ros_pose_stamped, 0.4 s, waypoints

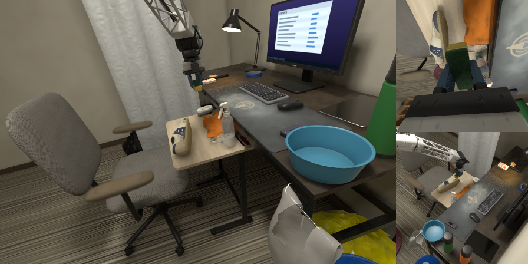R 471 892 285, 0 0 -100, 100 2 0, 33. Camera 318 62 501, 12 86 -49, 96 -23 -16
pose: {position: {x: 0.4708, y: 0.8920, z: 0.2845}, orientation: {x: -0.701, y: -0.713, z: -0.002, w: 0.001}}
gripper: {position: 0.0334}

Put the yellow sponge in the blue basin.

pose: {position: {x: 0.5250, y: 0.7520, z: 0.2829}, orientation: {x: -0.702, y: -0.712, z: 0.001, w: -0.001}}
gripper: {position: 0.0299}
